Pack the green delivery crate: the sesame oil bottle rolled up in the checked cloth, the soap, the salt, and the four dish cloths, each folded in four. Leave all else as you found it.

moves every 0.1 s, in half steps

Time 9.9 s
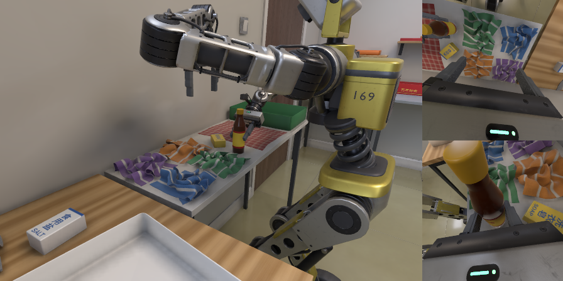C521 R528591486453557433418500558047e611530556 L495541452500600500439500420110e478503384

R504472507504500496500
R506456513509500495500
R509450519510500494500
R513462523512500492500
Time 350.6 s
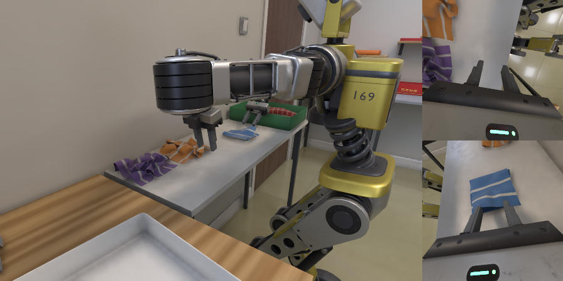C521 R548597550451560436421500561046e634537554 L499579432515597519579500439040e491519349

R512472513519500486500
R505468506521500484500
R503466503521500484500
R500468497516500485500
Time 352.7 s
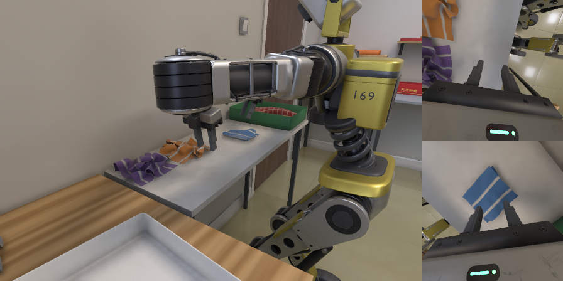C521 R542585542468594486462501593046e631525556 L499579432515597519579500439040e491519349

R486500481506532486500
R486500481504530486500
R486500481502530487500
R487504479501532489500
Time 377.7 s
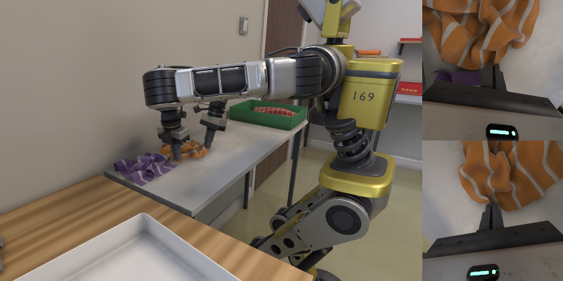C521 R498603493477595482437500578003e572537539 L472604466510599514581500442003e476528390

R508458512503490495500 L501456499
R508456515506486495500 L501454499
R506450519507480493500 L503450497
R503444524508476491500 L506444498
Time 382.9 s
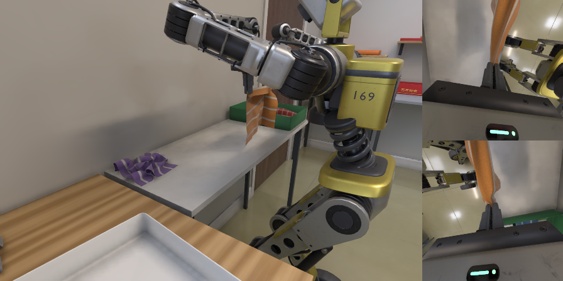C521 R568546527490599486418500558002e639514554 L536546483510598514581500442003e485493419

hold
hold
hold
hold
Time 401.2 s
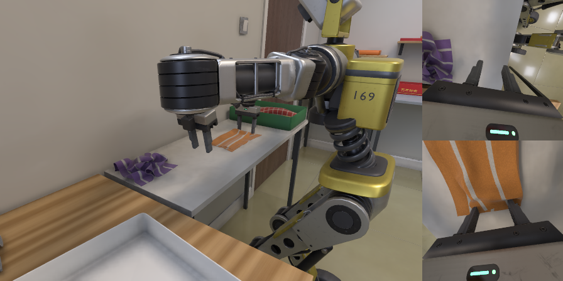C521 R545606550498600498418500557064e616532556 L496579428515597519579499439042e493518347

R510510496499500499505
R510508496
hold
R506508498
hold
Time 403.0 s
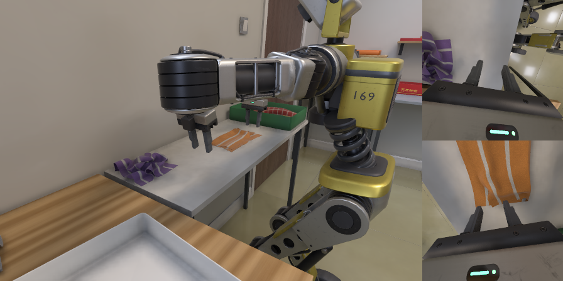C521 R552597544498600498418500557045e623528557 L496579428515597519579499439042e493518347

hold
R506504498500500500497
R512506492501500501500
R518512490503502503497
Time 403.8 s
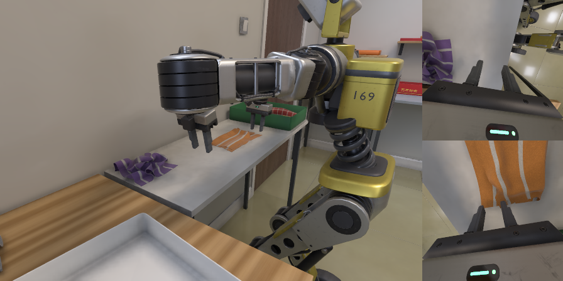C521 R557602541496600500419496558035e627529556 L496579428515597519579499439042e493518347

R504520499
R501518499
R500512500
R500506500
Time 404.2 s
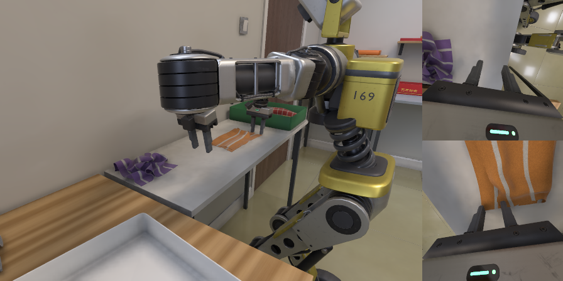C521 R557605541496600500419496558035e628531556 L496579428515597519579499439042e493518347

hold
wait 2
R500502500
R500504500
R500506500
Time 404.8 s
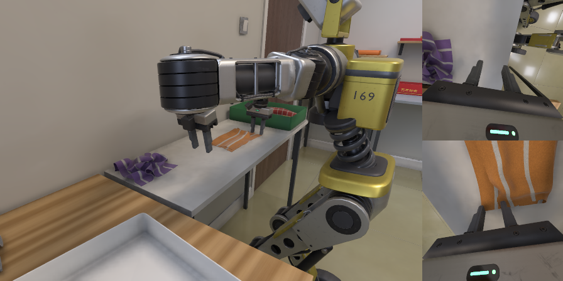C521 R557605541496600500419496558035e627531556 L496579428515597519579499439042e493518347

R500508500
R500508500
R500506500
R500508500500500500494
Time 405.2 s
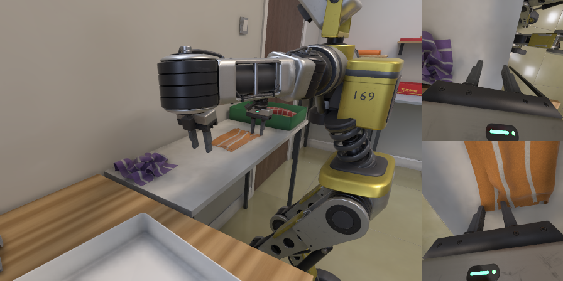C521 R557606541496600500419496558035e627531556 L496579428515597519579499439042e493518347

R501508499
R504506499500500500497
R506506498
R506506498500500500496
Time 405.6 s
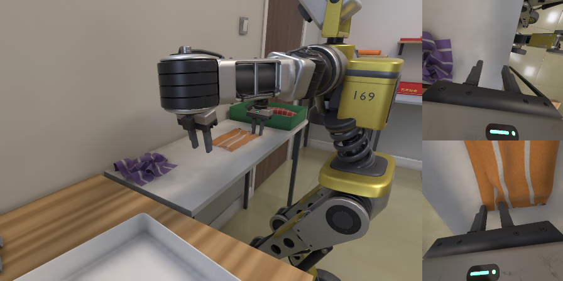C521 R557606541496600501419496558026e627531556 L496579428515597519579499439042e493518346

R507506496
R506506498500500500496
R507506496
R506506498500500500496
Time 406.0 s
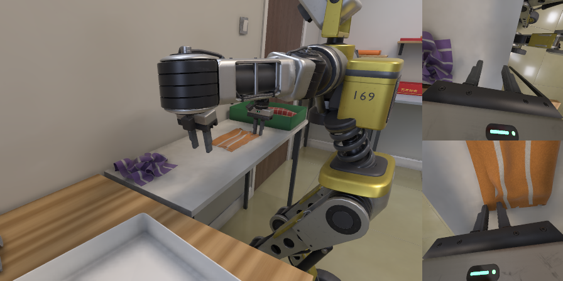C521 R558606540495600501419496558018e628531556 L496579428515597519579499439042e493518347

R507506496
R507506496499500499496
R507506496
R506506498499502499497
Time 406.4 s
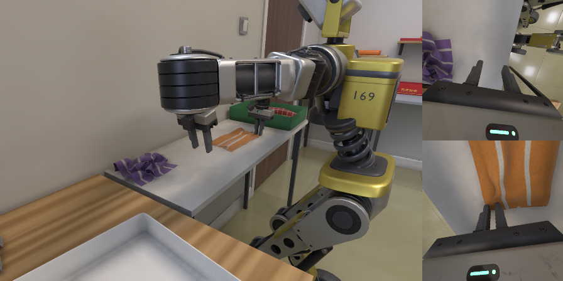C521 R559606540495600501418496558011e629531556 L496579428515597519579499439042e493518347

R507506496
R507506496500500500497
R507506496
R506506498499500499507
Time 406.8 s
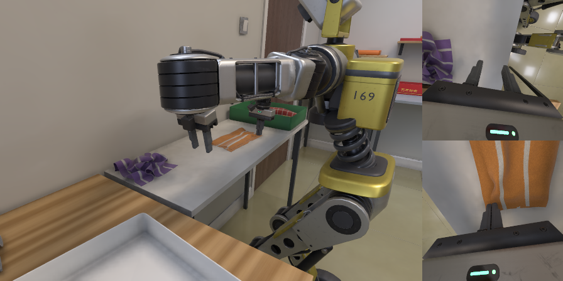C521 R560606539494600501419495558000e630531556 L496579428515597519579499439042e493518347

hold
hold
hold
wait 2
R501496499499500499504
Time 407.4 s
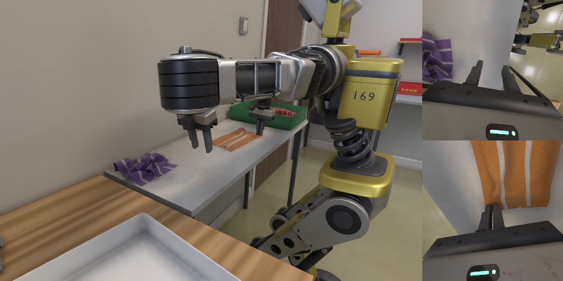C521 R560606539495600501419496558004e630531556 L496579428515597519579499439042e493518347

R503490497499500496507
R501480499498500494500
R497468497498500494507
R488460492499500496500
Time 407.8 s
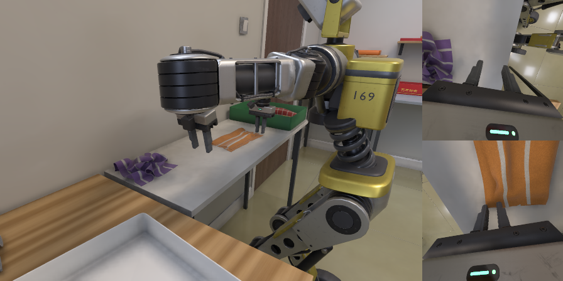C521 R560602539499600499419499558018e629530556 L496579428515597519579499439042e493518347

R480458483500500497507
R470462476503500497500
R461468471503500497506
R452476465503502497500
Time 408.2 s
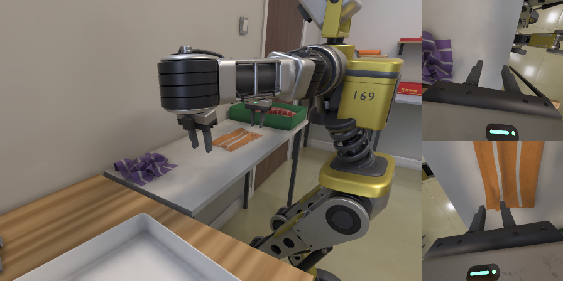C521 R554594534500600500419500558031e621529557 L496579428515597519579499439042e493518347

R446484457503502497505
R439488453503502497500
R434490449503504497505
R434494447504504499500e409496482
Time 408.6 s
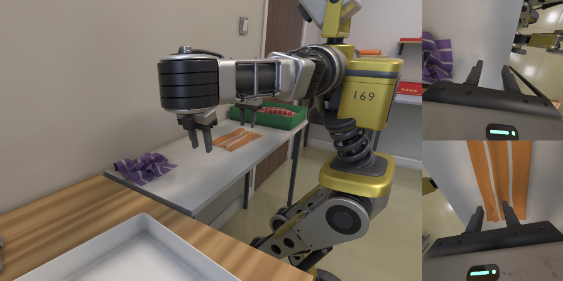C521 R541591524503600502420501560041e604530555 L496579428515597519579499439042e493518347

R435496448504504499500e412496476
R438500451503502497500
R442506453503502497500
R444512456503502497500
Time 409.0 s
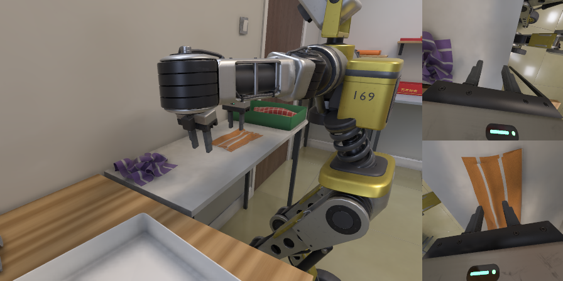C521 R528591513505600505421501562041e586530549 L496579428515597519579499439042e493518347

R446516457503502497503
R446522457504502499500
R447526459503502500500
R458524468503502500500
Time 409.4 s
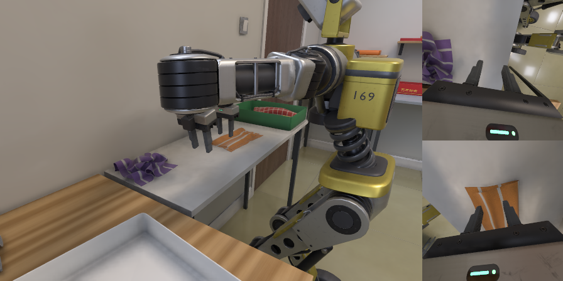C521 R518595505507599508422500563044e572533540 L496579428515597519579499439042e493518347

R472518477501502499500
R485510486
hold
hold
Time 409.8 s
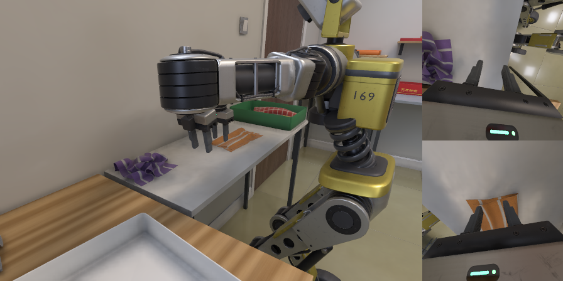C521 R512598501508599508423501564044e568534536 L496579428515597519579499439042e493518347

hold
R501504501501502501500
R503510500
R507516499499504501500
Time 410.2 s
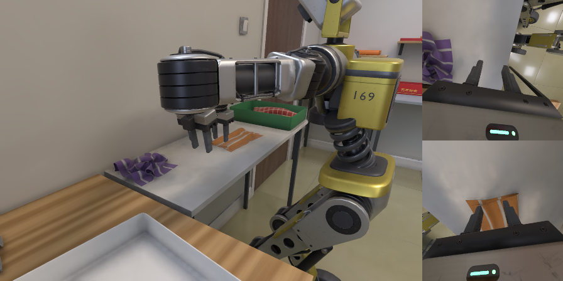C521 R513599501507599509424500564044e568534536 L496579428515597519579499439042e493518347

R509520498499506501500
R510520499500506500500
R509520498500506500500
R507518499
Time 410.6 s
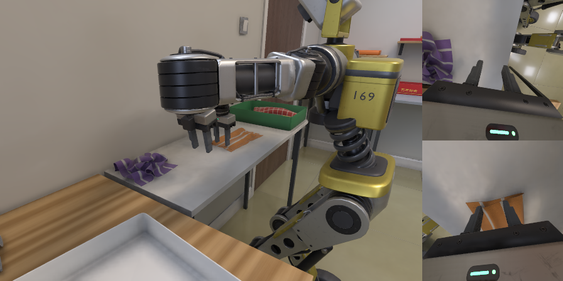C521 R515603501507599508427500568044e569537537 L496579428515597519579499439042e493518346

R506514498499504501500
hold
hold
hold
R500502500
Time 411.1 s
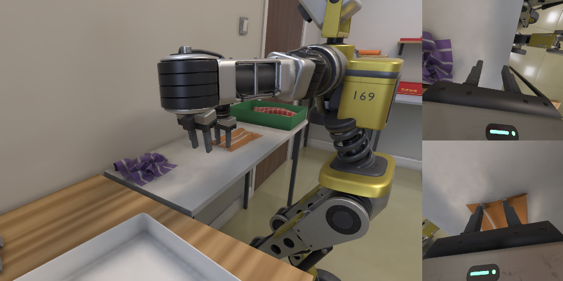C521 R515605500507600507428500569044e570538537 L496579428515597519579499439042e493518346

R501504501
R501506501
hold
R500504500
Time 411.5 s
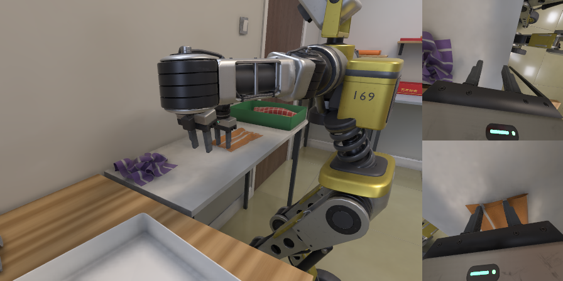C521 R515606501507600507428500569044e570538537 L496579428515597519579499439042e493518347

R500504500
R500508500501500499494
R500510500
R501510501500500500500
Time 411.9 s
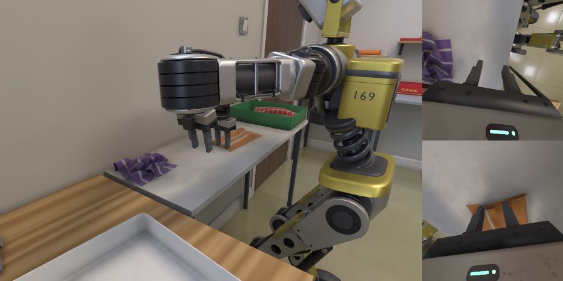C521 R515606501507599508428499569039e570538537 L496579428515597519579499439042e493518347

hold
R503508500500500500497
hold
hold
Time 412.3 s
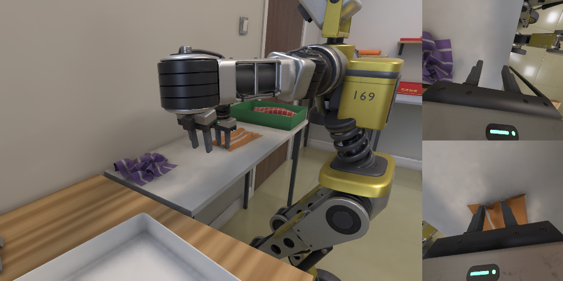C521 R515606501506600508428499569036e570538537 L496579428515597519579499439042e493518347

hold
R501508501499500499494
hold
R503510500
hold
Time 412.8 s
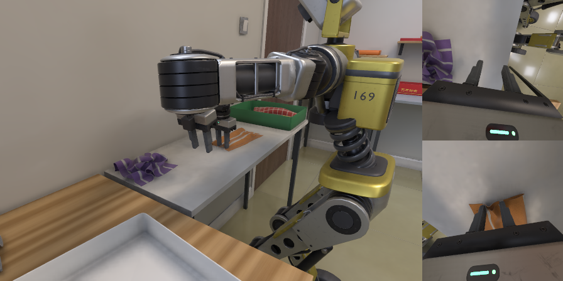C521 R515606501506600507428500569030e570539537 L496579428515597519579499439042e493518347

R503510500501500499497
hold
hold
R503508500
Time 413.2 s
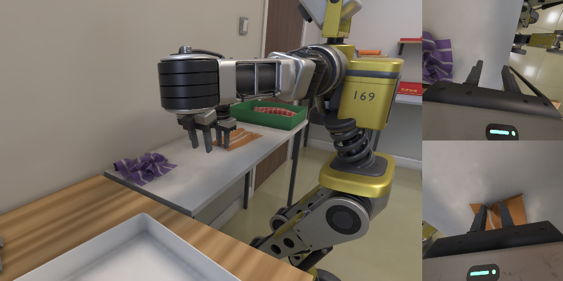C521 R515606501506599508428499569027e570538537 L496579428515597519579499439042e493518347

R503508500499500499494
hold
R501510501
hold
R503510500500500500496
